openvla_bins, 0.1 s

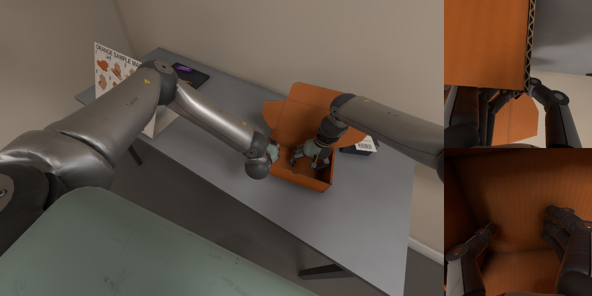R 346 65 781, -1 58 82, -92 -33 22, 68, tips 0 -40 144, 23 48 146, 0 46 146, -23 44 146. L 182 -13 765, 34 -29 90, -92 -32 24, 5, tips 0 10 144, 23 -23 145, 0 -12 146, -23 0 144. Base. Head 24 54. Camera 691, 0 -58 -81

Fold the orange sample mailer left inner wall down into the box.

128 128 128 128 128 128 144 128 128 128 128 128 128 128 128 128 128 128 128 128 129 129 129 125 127 0 128 127 128 128 128 128 128 129 128 128 129 127 128 128 128 128 128
